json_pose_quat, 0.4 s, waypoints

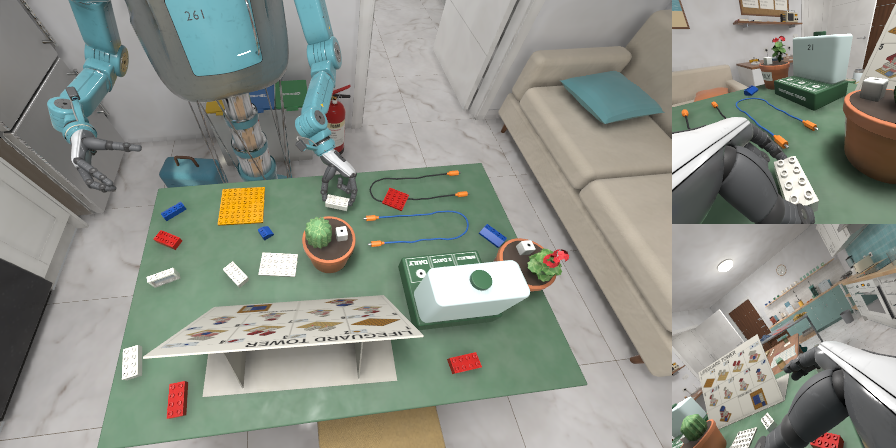R 374 -315 211, 55 81 -22, 83 -55 3, 96, tips 15 -12 123, 21 106 124, 4 106 125. L 545 162 40, 50 -35 -79, -58 -81 -1, 40, tips 15 -9 124, 16 -82 125, 6 -44 63. Base. Camera 1017 -58 756, -47 22 -85, 40 92 1
{"right": {"position": [0.374, -0.315, 0.211], "rotation": [0.283, -0.685, -0.378, -0.554], "gripper": 0.096, "thumb": [0.015, -0.012, 0.123], "index": [0.021, 0.106, 0.124], "middle": [0.004, 0.106, 0.125]}, "left": {"position": [0.545, 0.162, 0.040], "rotation": [0.092, 0.901, -0.293, 0.307], "gripper": 0.040, "thumb": [0.015, -0.009, 0.124], "index": [0.016, -0.082, 0.125], "middle": [0.006, -0.044, 0.063]}, "base": [0.000, 0.000, 0.000]}

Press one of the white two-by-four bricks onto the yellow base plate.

{"left": {"position": [0.525, 0.113, 0.048], "rotation": [0.138, 0.853, -0.411, 0.290], "gripper": 0.024, "thumb": [0.015, -0.021, 0.124], "index": [0.016, -0.070, 0.124]}}
